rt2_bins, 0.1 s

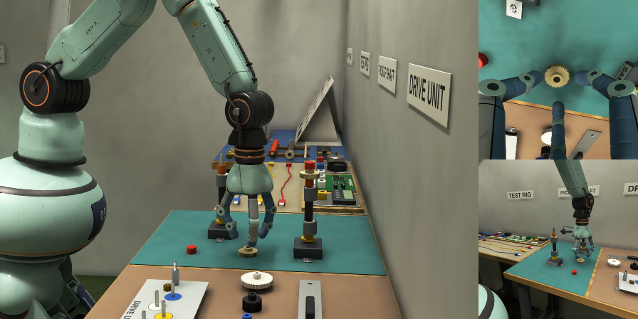R 400 -275 845, 0 -1 -100, 89 -45 0, 48, tips 0 -32 147, 27 16 147, -28 16 147. Base. Camera 292 -1378 1230, 8 98 -20, 100 -8 0

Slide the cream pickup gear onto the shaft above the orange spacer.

0 128 128 128 128 128 128 170 128 128 128 128 128 128 128 128 128 128 128 128
